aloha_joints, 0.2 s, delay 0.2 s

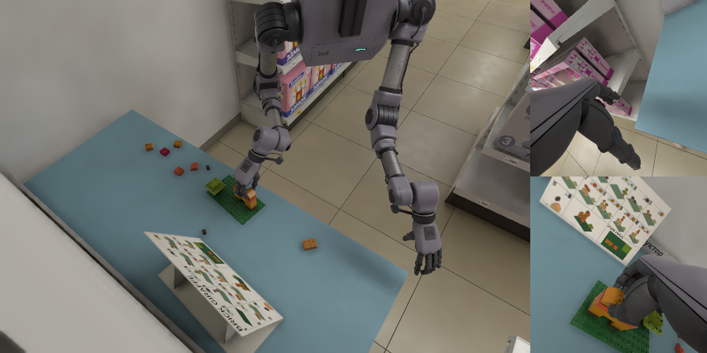R joints -29 1 119 -31 -68 59, 289 -358 109, 2 -2 -100, 61 -79 3, 26, tips 15 27 124, 22 68 125, 5 68 125, -12 43 56, -28 40 51. L joints 24 -15 65 -18 -54 8, 621 140 103, 0 0 -100, -100 0 0, 96, tips 15 12 123, 26 -105 124, 5 -106 125, -16 -106 122, -40 -102 103. Torso joints 548. Base. Camera 1016 -359 1121, -61 5 -79, 14 99 -4
[0.422, -0.264, 1.143, -0.321, -0.937, 0.135, 1.00, 0.015, 0.012, 0.123, 0.026, -0.105, 0.124, 0.005, -0.106, 0.125, -0.016, -0.106, 0.122, -0.040, -0.102, 0.103, -0.502, 0.019, 2.084, -0.549, -1.194, 1.027, 0.27, 0.015, 0.027, 0.124, 0.022, 0.068, 0.125, 0.005, 0.068, 0.125, -0.012, 0.043, 0.056, -0.028, 0.040, 0.051, 0.548, 0.000, 0.000, 0.000]

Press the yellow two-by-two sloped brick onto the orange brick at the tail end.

[0.422, -0.264, 1.143, -0.321, -0.937, 0.135, 1.00, 0.015, 0.012, 0.123, 0.026, -0.105, 0.124, 0.005, -0.106, 0.125, -0.016, -0.106, 0.122, -0.040, -0.102, 0.103, -0.497, 0.028, 2.064, -0.549, -1.188, 1.047, 0.11, 0.019, 0.057, 0.113, 0.021, 0.052, 0.120, 0.005, 0.052, 0.119, -0.012, 0.042, 0.056, -0.027, 0.039, 0.052, 0.548, 0.000, 0.000, 0.000]
